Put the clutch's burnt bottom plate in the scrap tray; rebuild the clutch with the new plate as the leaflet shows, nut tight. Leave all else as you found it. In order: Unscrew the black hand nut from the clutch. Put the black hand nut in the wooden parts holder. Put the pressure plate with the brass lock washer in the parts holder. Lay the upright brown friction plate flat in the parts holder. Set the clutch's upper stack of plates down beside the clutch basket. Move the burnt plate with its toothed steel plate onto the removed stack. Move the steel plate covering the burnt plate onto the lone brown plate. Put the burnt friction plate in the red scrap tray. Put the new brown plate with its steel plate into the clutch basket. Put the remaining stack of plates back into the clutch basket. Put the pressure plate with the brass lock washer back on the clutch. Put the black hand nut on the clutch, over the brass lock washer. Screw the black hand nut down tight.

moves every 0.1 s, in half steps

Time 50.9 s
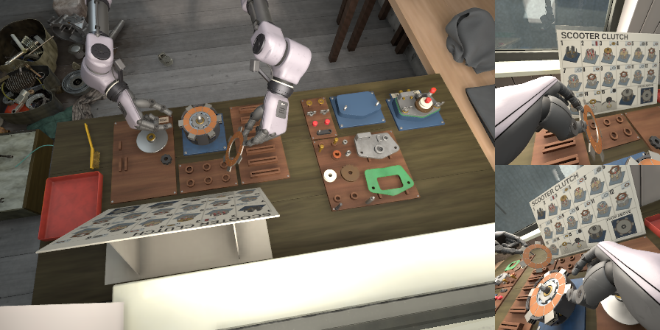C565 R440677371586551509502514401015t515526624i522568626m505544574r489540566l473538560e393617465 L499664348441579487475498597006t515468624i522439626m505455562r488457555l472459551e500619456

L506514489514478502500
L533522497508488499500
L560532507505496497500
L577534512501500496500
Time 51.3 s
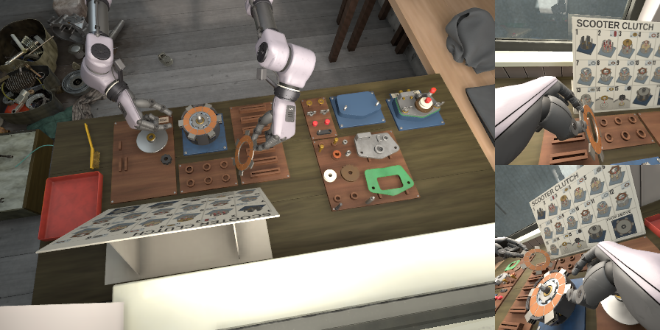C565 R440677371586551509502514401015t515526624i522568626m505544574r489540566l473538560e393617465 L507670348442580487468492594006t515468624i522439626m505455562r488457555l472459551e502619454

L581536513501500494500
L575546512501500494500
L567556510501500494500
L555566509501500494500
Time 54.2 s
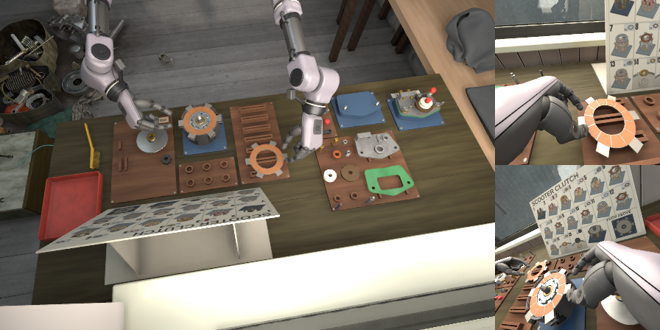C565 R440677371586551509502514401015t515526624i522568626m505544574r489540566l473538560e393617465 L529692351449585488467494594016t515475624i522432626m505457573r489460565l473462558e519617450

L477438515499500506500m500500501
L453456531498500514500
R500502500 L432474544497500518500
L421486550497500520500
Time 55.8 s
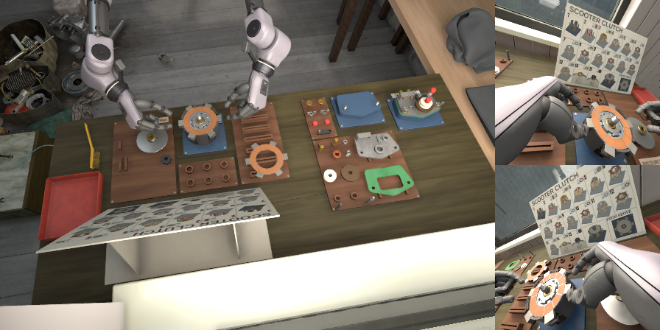C565 R440678371586551509502514401015t515526624i522568626m505544574r489540566l473538560e393617465 L486677378423562484470488595016t515475624i522432626m505457574r489460566l473463559e496617483

hold
hold
R510510502499500506500 L490512498501500494500
R520520503498500512500 L480522497502500486500
R524528502498500516500 L475530494502500484500
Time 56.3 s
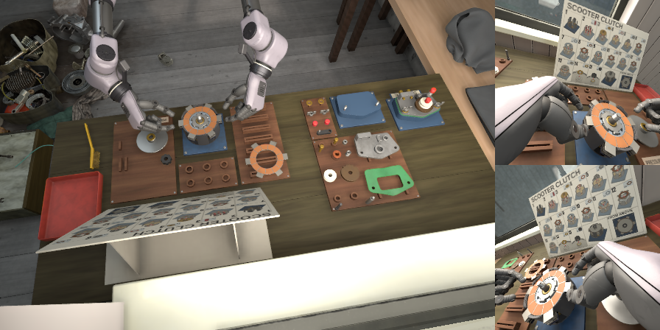C565 R442680371583555509502513401015t515526624i522568626m505544574r489540566l473538560e396617465 L484680378426566484470489595016t515475624i522432626m505457574r489460566l473463559e492616482

R524530502495500517500 L477532494502500484500
R520528503498500512500 L482530497502500488500
R512526504499500506500 L488524500
R504516503 L494514499
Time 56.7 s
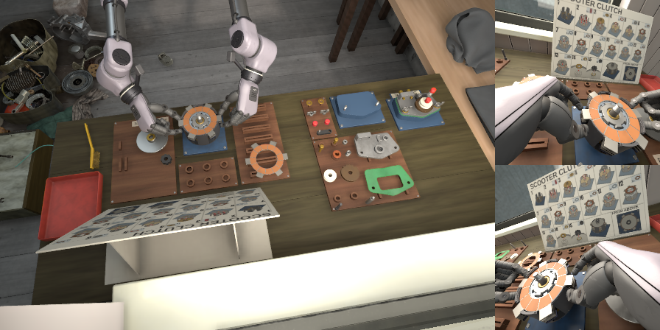C565 R445686372578562508501512401015t515526624i522568626m505544574r489540566l473538560e402617464 L480686377432572485469490595016t515475624i522432626m505457574r489460566l473463559e486616479

R502504500
hold
hold
R500500500t500501500i500498500 Lt500498500i500503500
Rt500504500i500495500 Lt500495500i500506500
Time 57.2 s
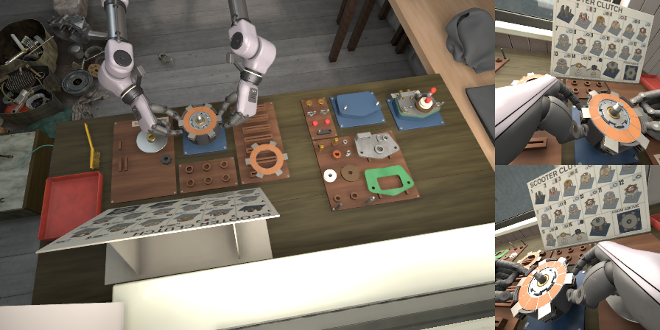C565 R446687372578562508501512401015t515526624i522568626m505544574r489540566l473538560e403617464 L480687377432572485469490595015t515475624i522433626m505457574r489460566l473463559e486616479

Lt500495500i500506500
Rt500504500i500495500 Lt500495500i500507500
Rt500504500i500495500 Lt500496500i500507500
Rt500504500i500495500 Lt500498499i500504498
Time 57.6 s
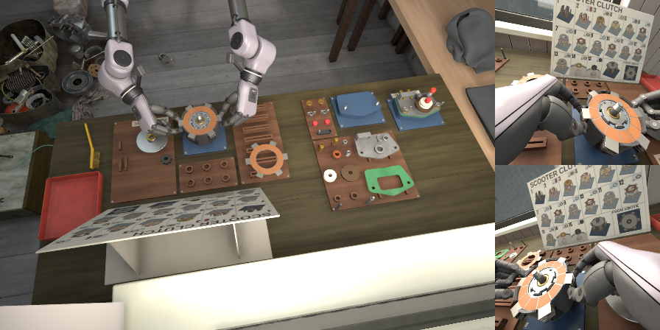C565 R446687372578562508501512401009t515529624i522562626m505544574r489540566l473538560e403617464 L480687377432572485469490595008t515470625i522439627m505457574r489460566l473463559e486616479

Rt501500500i500498500 Lt501491497i499510496m500500498r500500498l500500499
Rt501506498i499493497m500500499r500500499l500500499 Lt502484495i499515494m500500497r500500497l500500497
Rt501512496i499487495m500500497r500500497l500500497 Lt502483494i499517493m500500497r500500497
Rt501510497i499490496 Lt502483495m500500497r500500497l500500497
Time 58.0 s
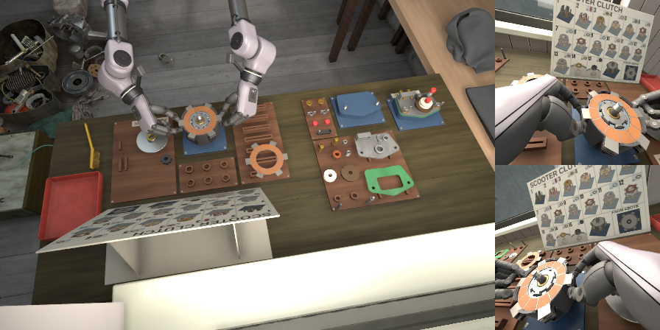C565 R446687372578562508501511401007t515530624i522560626m505544573r489540565l473538559e403617464 L480687377432572485469490595006t515469624i522440626m505457571r489460563l473463557e486616479

Rt501507498i499492497m500500497r500500497l500500497 Li499518493m500500497r500500497l500500498
Rt501509498i499490497m500500497r500500497l500500498 Lm500500497r500500497l500500498
Rt501511497i499489496m500500497r500500497l500500498 Lm500500497r500500497l500500498
Rt502512497i499487496m500500497r500500497l500500498
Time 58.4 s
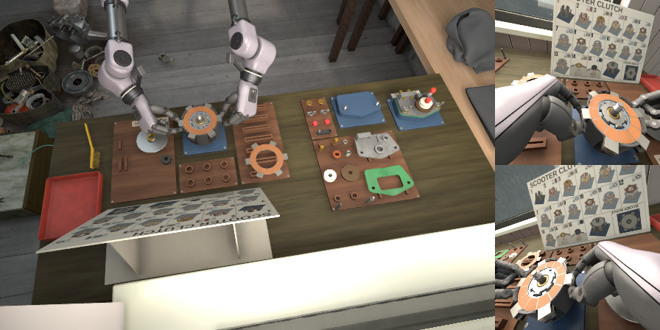C565 R446687372578562508500512401006t515531624i522560626m505544569r489540561l473538555e403617464 L480687377432572485469490594006t515469624i522440626m505456568r489460560l473463554e486616479

Rt502514496i499485495m500500497r500501497l500500498 Lm500500497r500499497l500499498
Rt502515496i499484494m500500497l500501498
Rt502516495i499483493m500500497r500501497l500501498 Lm500500497
Rm500500497l500501498 Lm500499498r500499499l500499499
R502498500502500498500m500501498r500501498 L500496500
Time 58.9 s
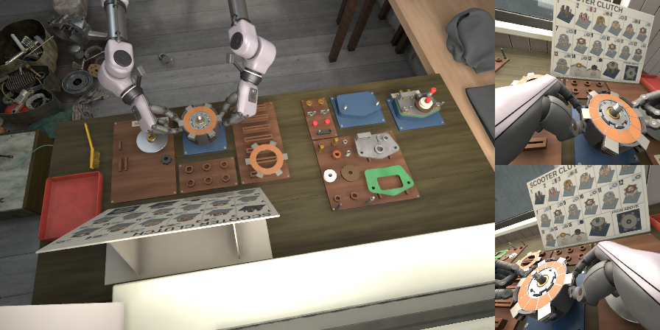C565 R446687372578562507500512401006t514531624i522560626m505544564r488542557l473539552e403617464 L480687377432572485469490594006t515469624i522440626m505456564r488459557l473461552e486616479

R500492500 L500492500502500502500
R500482500505500497500m500501499r500501499l500501499 L502482500503500505500r500499499l500499499
R500476500507498495500 L502474500505500505500
R500470498507498493500 L500470498505500507500
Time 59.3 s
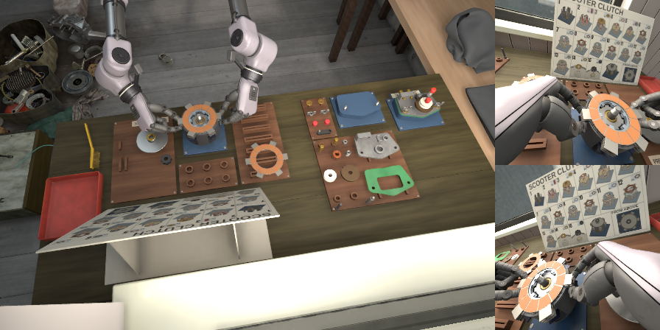C565 R446684372580560510501515401006t514531624i522560625m505545563r488543555l472540551e403617464 L480683377430570486469487594006t514469624i522440626m505455563r488457555l472460551e485616479

R501464494507500493500 L501466494505500509500
R500464488 L500464488503500509500
R497468477502500498500 L499468478501500506500
R495474465500500500500 L499474465499500506500
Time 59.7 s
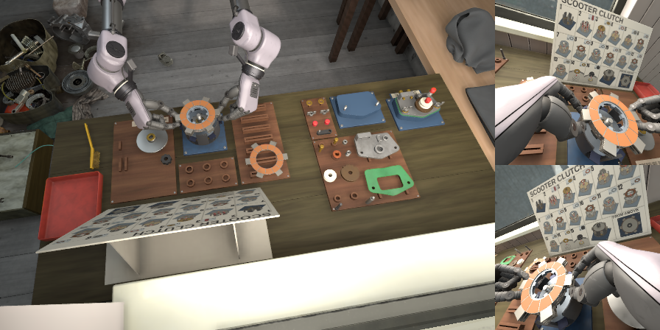C565 R446677370581557512501519402006t513531624i522560625m505545563r488543555l472540551e403617464 L480677375427567488469483594006t514469624i522441625m505455563r488457555l472460551e485616478

R495480455497500504500 L499480455497500506500t505483494i499517493
R496486447496498510500t505516495 L496490447497502506500
R495492439496498514500 L496496437497502506500
R497498431494500515500 L497502431495500503500
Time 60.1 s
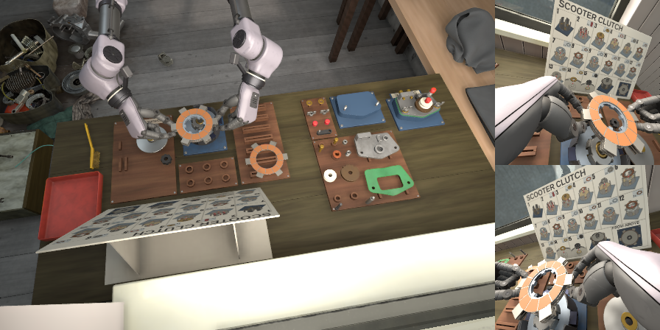C565 R444673358578562511501517401006t514531624i522560625m505545563r488543555l472540551e404618455 L479673363423563487471484594006t515469624i522440625m505455563r488457555l472460551e487618468

R497504431492500515500 L496508433496498501500
R496510433494500515500 L494516434496500501500
R496516435493500517500 L494520434496500499500
R498524445495500517500 L496526445497500495500
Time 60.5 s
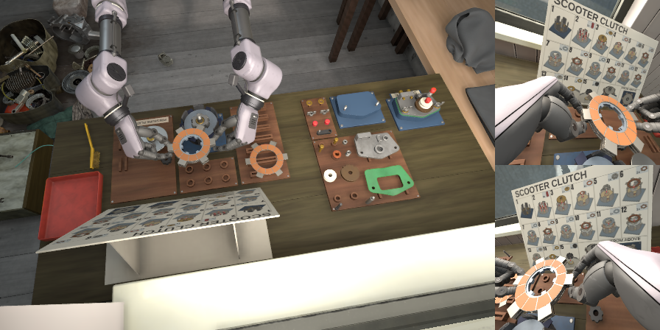C565 R443676343570571508499511401006t515531624i522560625m505545563r488543555l472540551e406619442 L478676348423562485470486595006t515469624i522440625m505455563r488457555l472460551e490618454

R499532457495500517500 L495532457500500490500
R499538467497500518500 L495538467502500488500
R500540476500500516500 L496540475504500488500
R500542486500500512500 L498542486506500489500
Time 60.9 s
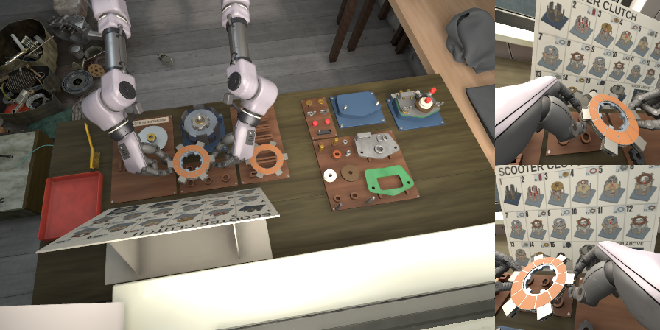C565 R443684335561579507498510400006t515531624i522560625m505545563r488543555l472540551e408617433 L477684341427567486470487595006t515469624i522440625m505455563r488457555l472460551e490617444

R499542492501500508500 L499542492505500491500
R498542498501500504500 L498540498503500492500
R500540500502500502500 L500538500501500492500
R500536500 L500534500501500492500
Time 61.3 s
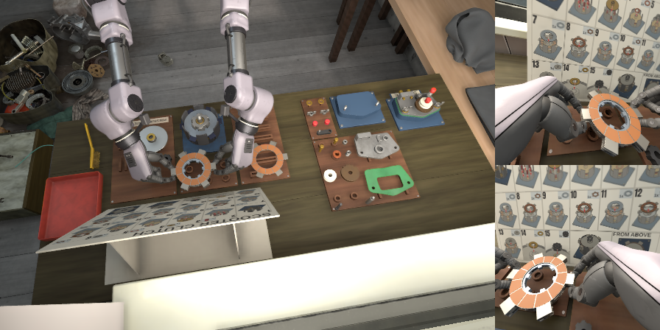C565 R443693334558581508498511401006t515531624i522560625m505545563r488543555l472540551e408616427 L477694340432572488469487594006t515469624i522440625m505455563r488457555l472460551e490616438

R500530500 L500528500501500494500
R500524500 L500522500501500496500
R500516500 L500516500501500496500
R500508500 L500508500
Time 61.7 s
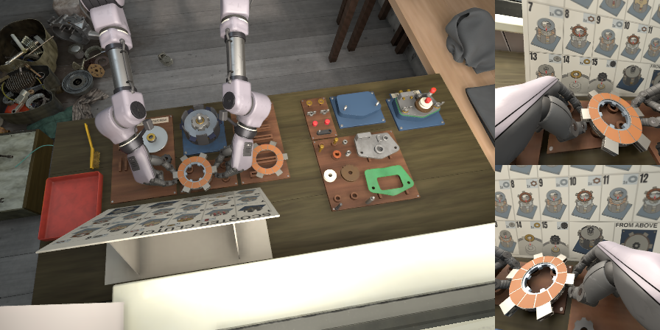C565 R443699334558581508498511401007t515531624i522560625m505545563r488543555l472540551e408616424 L477699340434574488469487594006t515469624i522440625m505455563r488457555l472460551e491615435

hold
hold
R500500500t502512497i499489496 L500500500t502488497i499512496
Rt501503499i500497499 Lt501496499i500504499
Rt500499500i500501500 Lt500501500i500499500
